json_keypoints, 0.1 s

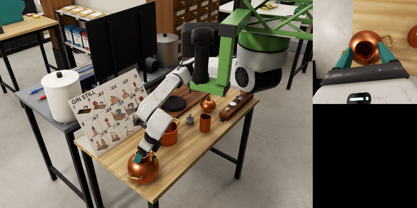R 701 137 118, 42 1 -91, 3 -100 0, 75. Base. Camera 215 800 921, 43 -71 -56, -87 -50 -4
{"arm": {"points": [649.8, 135.6, 226.6, 699.3, 184.5, 117.9, 701.9, 89.6, 117.8]}, "base": [0.0, 0.0, 0.000]}

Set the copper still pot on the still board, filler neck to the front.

{"arm": {"points": [649.5, 135.6, 226.4, 699.5, 164.6, 117.7, 701.0, 109.6, 117.7]}}
